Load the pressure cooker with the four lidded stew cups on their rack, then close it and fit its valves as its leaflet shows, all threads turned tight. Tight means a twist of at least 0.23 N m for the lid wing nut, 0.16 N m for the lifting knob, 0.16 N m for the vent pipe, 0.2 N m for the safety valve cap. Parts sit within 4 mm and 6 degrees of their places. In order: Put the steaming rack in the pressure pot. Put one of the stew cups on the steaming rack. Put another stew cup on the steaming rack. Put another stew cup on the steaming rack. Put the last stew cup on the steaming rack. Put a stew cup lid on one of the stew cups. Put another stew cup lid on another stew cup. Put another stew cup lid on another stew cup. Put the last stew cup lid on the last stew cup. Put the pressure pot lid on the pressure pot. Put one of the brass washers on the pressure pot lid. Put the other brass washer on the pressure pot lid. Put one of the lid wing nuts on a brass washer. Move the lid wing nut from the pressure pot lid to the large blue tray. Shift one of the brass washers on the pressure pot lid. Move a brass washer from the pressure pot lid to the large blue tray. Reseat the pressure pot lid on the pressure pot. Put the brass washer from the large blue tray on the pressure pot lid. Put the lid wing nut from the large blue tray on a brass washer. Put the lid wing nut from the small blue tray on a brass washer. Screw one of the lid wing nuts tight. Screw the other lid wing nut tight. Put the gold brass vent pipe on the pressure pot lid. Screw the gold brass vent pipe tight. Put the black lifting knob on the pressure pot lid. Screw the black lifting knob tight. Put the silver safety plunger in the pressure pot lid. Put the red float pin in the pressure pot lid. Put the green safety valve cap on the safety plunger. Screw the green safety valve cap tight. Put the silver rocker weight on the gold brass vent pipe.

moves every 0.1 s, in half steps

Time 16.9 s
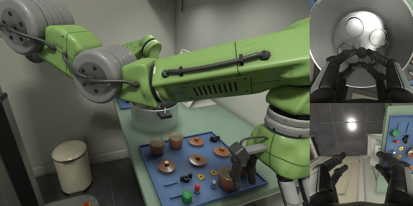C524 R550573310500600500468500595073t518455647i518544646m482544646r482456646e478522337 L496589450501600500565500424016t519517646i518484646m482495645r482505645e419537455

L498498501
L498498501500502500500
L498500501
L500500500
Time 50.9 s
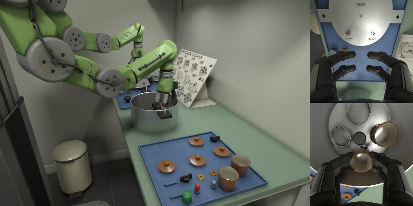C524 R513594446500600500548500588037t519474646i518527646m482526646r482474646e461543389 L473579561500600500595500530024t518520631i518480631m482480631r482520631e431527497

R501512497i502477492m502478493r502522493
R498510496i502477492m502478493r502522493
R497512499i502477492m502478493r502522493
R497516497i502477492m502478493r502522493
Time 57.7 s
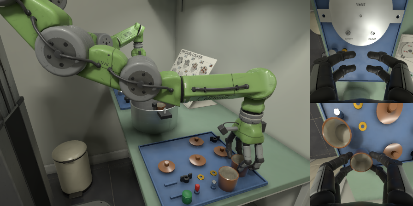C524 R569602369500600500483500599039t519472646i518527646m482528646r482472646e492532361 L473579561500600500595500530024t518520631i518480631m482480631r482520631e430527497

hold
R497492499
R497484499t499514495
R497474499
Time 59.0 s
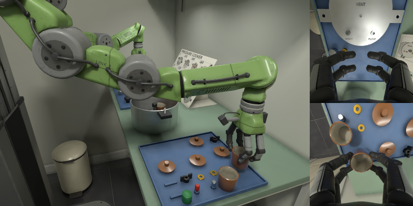C524 R568594370500600500484500599037t519474646i518526646m482527646r482472646e491531361 L473579561500600500595500530024t518520631i518480631m482480631r482520631e430527497

R464472552500510500500
R451464569500512500500
R437456586500514500500
R430452595501516502500
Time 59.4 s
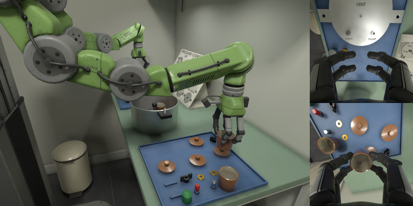C524 R558587385501600500493500600037t519474646i518526646m482527646r482472646e483534366 L473579561500600500595500530024t518520631i518480631m482480631r482520631e430527497

R424452598499516503500
R422454597499516503500
R419454596501518502500
R419454596501518502500
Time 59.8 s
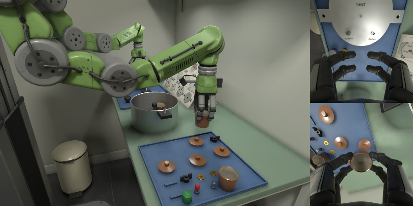C524 R542577406501600500505500600037t519474646i518526646m482527646r482472646e475535374 L473579561500600500595500530024t518520631i518480631m482480631r482520631e430527497

R416456593501518502500
R413460592501518502500
R409466591501518502500
R406474590501518502500
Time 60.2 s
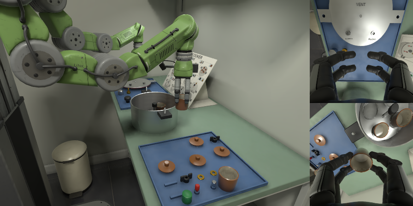C524 R527571423501600500516500599037t519474646i518526646m482527646r482472646e467533381 L473579561500600500595500530024t518520631i518480631m482480631r482520631e431527497

R403488589501518502500
R401498588501518502500
R399504584501518502500
R398506581501518502500
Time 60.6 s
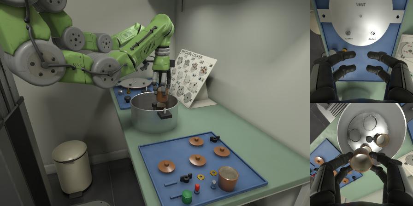C524 R505570444501600499530500595037t519474646i518526646m482527646r482472646e459535388 L473579561500600500595500530024t518520631i518480631m482480631r482520631e431527497

R397506579501518502500
R402512572501518502500
R423526555503514501500
R447544534503508501500
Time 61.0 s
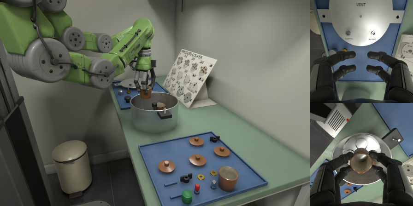C524 R488574458500600499541500591037t519474646i518526646m482527646r482472646e453538395 L473579561500600500595500530024t518520631i518480631m482480631r482520631e431527497

R471562514
R490572502
R498562496
R500540496
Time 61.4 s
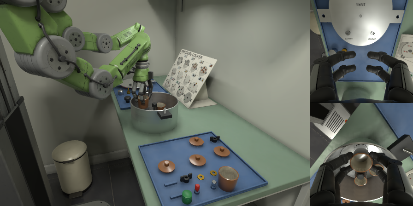C524 R486587460500600500541501591037t519474646i518526646m482527646r482472646e451546395 L473579561500600500595500530024t518520631i518480631m482480631r482520631e431527497

R501520497
R500508496
R498502496
hold
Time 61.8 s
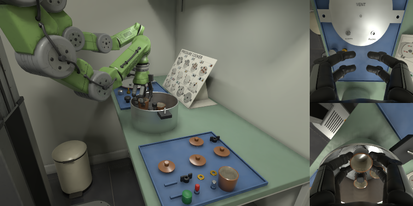C524 R486590460500600500541500591037t519474646i518526646m482527646r482472646e451548394 L473579561500600500595500530024t518520631i518480631m482480631r482520631e431527497

hold
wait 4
R500496496
hold
hold
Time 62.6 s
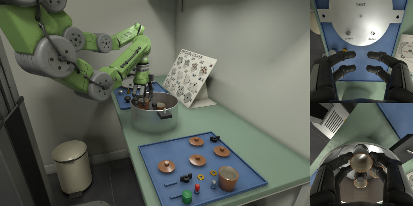C524 R486589459500600500541500591037t519474646i518526646m482527646r482472646e451548394 L473579561500600500595500530024t518520631i518480631m482480631r482520631e431527497

hold
R498510496
R498520496
R500526496
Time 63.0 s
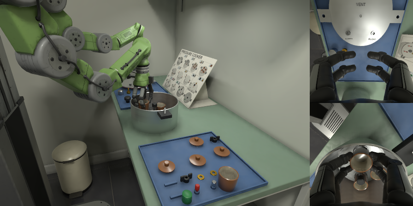C524 R486592459500600500541500591037t519474646i518526646m482527646r482472646e451548393 L473579561500600500595500530024t518520631i518480631m482480631r482520631e431527497

R500524496
R500518496
R498512496
R498510496
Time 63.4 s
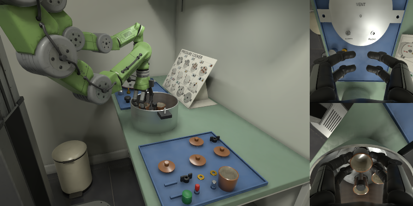C524 R486596459500600500541500591037t519474646i518526646m482527646r482472646e450550392 L473579561500600500595500530024t518520631i518480631m482480631r482520631e431527497

R498514496
R499516498
R499514498
hold
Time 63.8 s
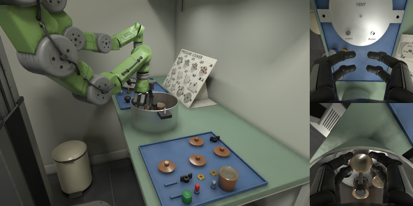C524 R486599459500600500541500591037t519473646i518526646m482527646r482472646e450550392 L473579561500600500595500530024t518520631i518480631m482480631r482520631e431527497

hold
Rt500511497i501484496m501483495r501518495
Rt500504499i500494499m500494499r500506499
Rt500499500i500501500m500501500r500499500
R498500496t500499500i500501500m500501500r500499500
Rt500498500i500501500m500501500r500499500
Rt500498500i500502500m500502500r500498500
R498496496t500494500i500506500m500506500r500495500
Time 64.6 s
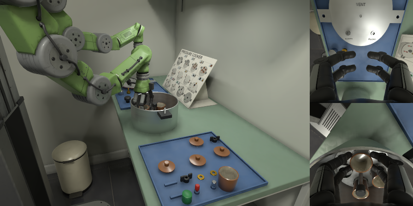C524 R486599459500600500541500591044t519470646i518529646m482530646r482469646e450550392 L473579561500600500595500530024t518520631i518480631m482480631r482520631e431527497

R498490496t499488500i500514500m500512500r500488500
R499476498t499487500i500515500m500514500r500487500
R499460498i500510500m500510500
R499438498
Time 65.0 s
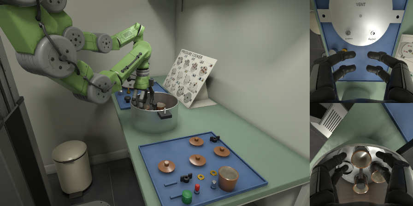C524 R486593459500600500541500591071t518457646i518543647m482544646r482457646e450550392 L473579561500600500595500530024t518520631i518480631m482480631r482520631e431527497

R499424494
R511426480
R526440459
R546460428
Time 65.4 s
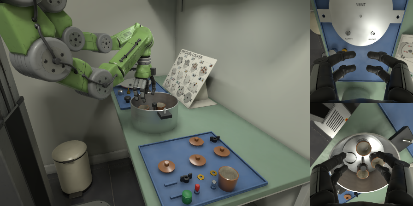C524 R490580454500600501541499591072t518456646i518544647m482544646r482456646e452545392 L473579561500600500595500530024t518520631i518480631m482480631r482520631e431527497

R562476402498498501500
R572486389
R575490385498498501500
R573492386
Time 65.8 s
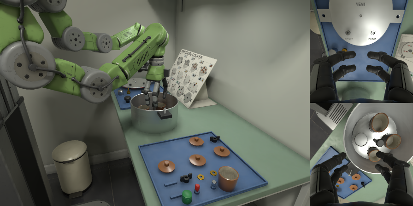C524 R504577432499600501540499592072t518456646i518544647m482544646r482456646e454543381 L473579561500600500595500530024t518520631i518480631m482480631r482520631e431527497

R573496386497498499500
R573500386
R575504385497498499500
R575510385
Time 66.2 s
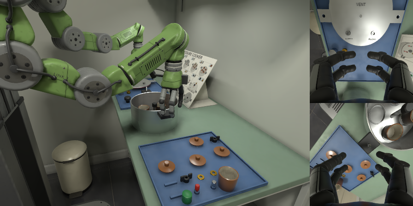C524 R517577412500600501539500592072t518456646i518544647m482544646r482456646e456542372 L473579561500600500595500530024t518520631i518480631m482480631r482520631e431526497

R575518385499498498500
R571524387499496498500
R571528387
R572530389
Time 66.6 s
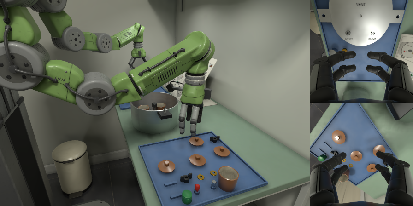C524 R533582386499600501537499593072t518456646i518544647m482544646r482456646e462544365 L473579561500600500595500530024t518520631i518480631m482480631r482520631e431527497

R572532389
R570532390499498498500
R569534392
R562532402499498498500
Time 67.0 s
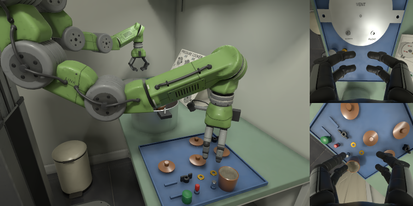C524 R547589364499600501536500593072t518456646i518544647m482544646r482456646e471544359 L473579561500600500595500530024t518520631i518480631m482480631r482520631e431527497

R553532416
R535528444
R517524469
R505516487
